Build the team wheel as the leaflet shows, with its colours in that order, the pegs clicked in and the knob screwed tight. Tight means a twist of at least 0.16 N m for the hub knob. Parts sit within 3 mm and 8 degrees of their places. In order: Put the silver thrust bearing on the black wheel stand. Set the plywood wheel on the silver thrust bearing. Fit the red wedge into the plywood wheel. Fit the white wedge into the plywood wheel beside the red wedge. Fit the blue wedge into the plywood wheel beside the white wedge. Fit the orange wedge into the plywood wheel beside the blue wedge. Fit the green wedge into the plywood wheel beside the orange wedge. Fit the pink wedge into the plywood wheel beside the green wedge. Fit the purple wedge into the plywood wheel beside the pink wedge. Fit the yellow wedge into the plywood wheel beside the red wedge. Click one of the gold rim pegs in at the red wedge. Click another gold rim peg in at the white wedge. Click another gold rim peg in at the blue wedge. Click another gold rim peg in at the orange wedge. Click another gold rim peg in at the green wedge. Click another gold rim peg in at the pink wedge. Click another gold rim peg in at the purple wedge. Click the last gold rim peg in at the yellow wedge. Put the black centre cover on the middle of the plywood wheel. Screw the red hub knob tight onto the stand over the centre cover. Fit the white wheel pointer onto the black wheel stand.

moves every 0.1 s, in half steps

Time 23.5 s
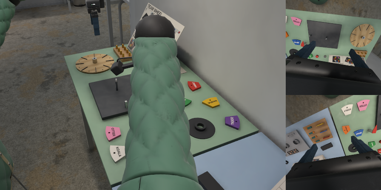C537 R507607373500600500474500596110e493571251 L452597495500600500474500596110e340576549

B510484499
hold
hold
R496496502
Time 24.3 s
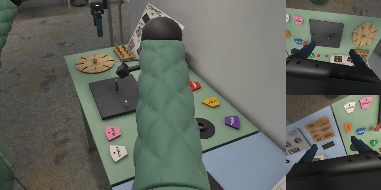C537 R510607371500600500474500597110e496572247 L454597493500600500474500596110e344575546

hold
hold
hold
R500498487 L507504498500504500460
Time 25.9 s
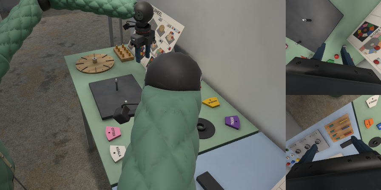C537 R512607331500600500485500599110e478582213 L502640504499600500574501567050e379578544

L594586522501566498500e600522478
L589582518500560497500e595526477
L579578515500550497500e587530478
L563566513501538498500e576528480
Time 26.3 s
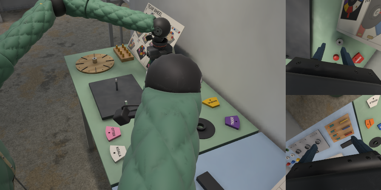C537 R512607330500600500485500599110e478583213 L520658508499600499594501534050e397583540

L543552510501522498500e558524484
L526536505501512498500
L510518503
L503504500
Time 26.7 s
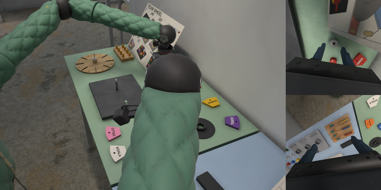C537 R512607330500600500485500599110e477583213 L525665509499600500597501526050e404586538

hold
L498498499
hold
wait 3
R496496499 L496494499
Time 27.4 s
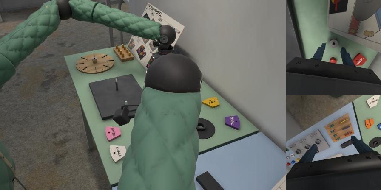C537 R512607330500600500485500599110e478583213 L525665509500600500597500526050e404586538

L496492499
R497496498
hold
hold
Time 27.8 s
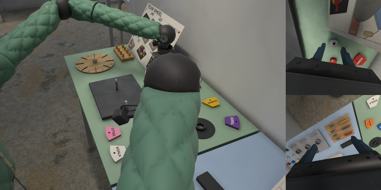C537 R511607330500600500485500599110e477583213 L525664509500600500597500526050e403586538

L498504499
L498514499
L498526499
L500534500
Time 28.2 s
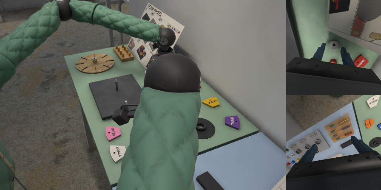C537 R511607330500600500485500599110e477583213 L525669509500600500597500526050e404588539

L499536502e519514495
L498530499
L497518498
L498508499
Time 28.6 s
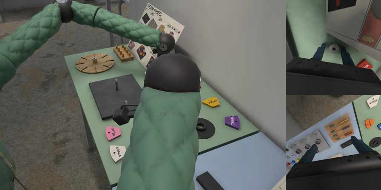C537 R512607330500600500485500599110e477583213 L525675509500600500597500526050e405590539

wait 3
L498496499500500500460
L498496499500500500460
L498496499500500500460
hold
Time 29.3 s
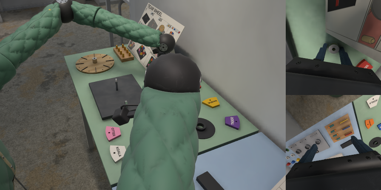C537 R512607330500600500485500599110e477583213 L525675509500600500597500526031e405590539

L496498499500500500469
hold
L498492499
L498482499
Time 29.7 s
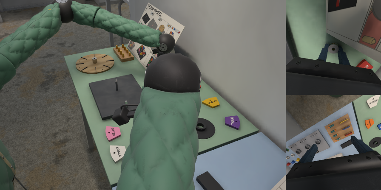C537 R511607330500600500485500599110e477583213 L525675509499600500597501526031e405590539

L483464492500498497500
L455442483500496497500e471482508
R496496499 L425432476500496500500e448478516
L404432467499494502500e434484520
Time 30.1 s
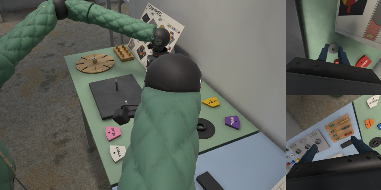C537 R511607330500600500485500599110e477583213 L517665506501600500596499528031e396586541

L391442462499494502500e425494523
L385448460499492502500e423498522
L385456460500492503500e424504520
L384456457499494502500e423510519
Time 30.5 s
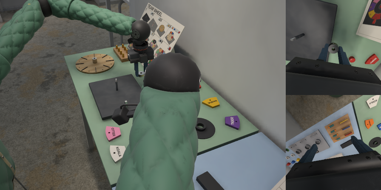C537 R511607330500600500485500599110e477583213 L494655498501600500594499533031e377586547

L390462459499494502500e431514515
L395468463499494502500e434518515
L411480468e446518512
L434494478
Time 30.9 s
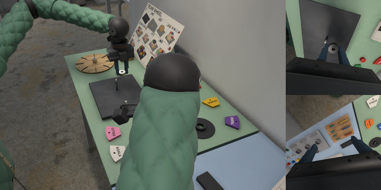C537 R511607330500600500485500599110e478583213 L474649491501600500593499536031e361590550

L459502484
L479504491
L492502497
L497500498500498500500
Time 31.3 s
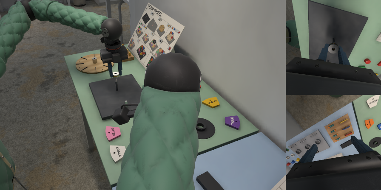C537 R512607331500600500485500599110e478583213 L468650489500600500593500536031e358592551

hold
hold
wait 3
L500498497
hold
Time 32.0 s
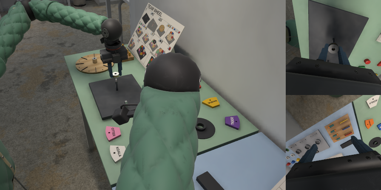C537 R511607330500600500485500599110e478583213 L468650489500600499593500537031e358592551

hold
hold
L498504499
L498510499
L498512499
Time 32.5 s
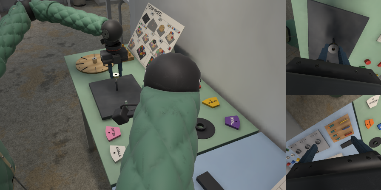C537 R511607330500600500485500599110e478583213 L469652489500600499593500537031e358593551

L498508499
hold
hold
hold
L497498500
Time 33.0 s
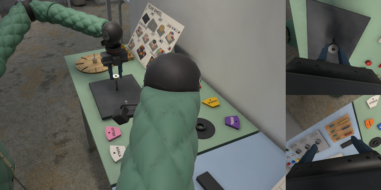C537 R511607330500600500485500599110e478583213 L469653489500600499593500537031e358593551

L496502502
L497506500
L498506499
L498504499
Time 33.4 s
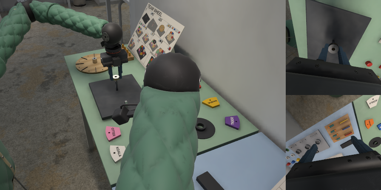C537 R511607330500600500485500599110e478583213 L468655490500600500593500537031e358594551

L498502499
hold
hold
hold
L497500498
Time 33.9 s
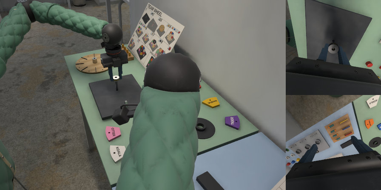C537 R511607330500600500485500599110e478583213 L468655490500600499593500537031e358594551

L497506498
L498508499
L498508499
L498506499
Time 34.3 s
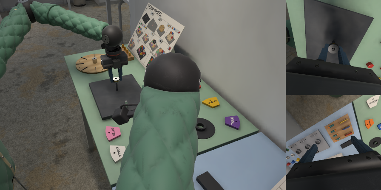C537 R511607330500600500485500599110e478583213 L468657490500600499593500537031e358595551

L498506499
L498508499
hold
hold
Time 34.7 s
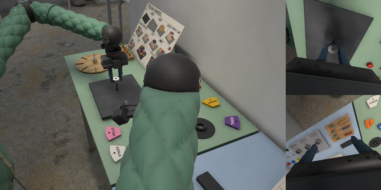C537 R511607330500600500485500599110e478583213 L468657490500600500593500537031e358595551

L498498499
L497486500
L497478500
hold
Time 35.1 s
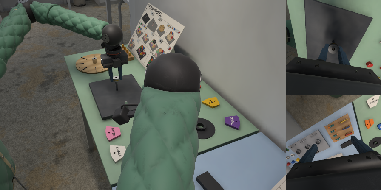C537 R511607330500600500485500599110e478583213 L468656490500600499593500537031e358595551

hold
L498500499
L498504499
L498508499
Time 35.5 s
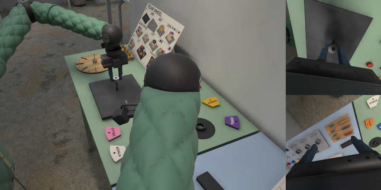C537 R511607330500600500485500599110e478583213 L468657490500600499593500537031e358595551

L498508499
L497506500
hold
hold
hold
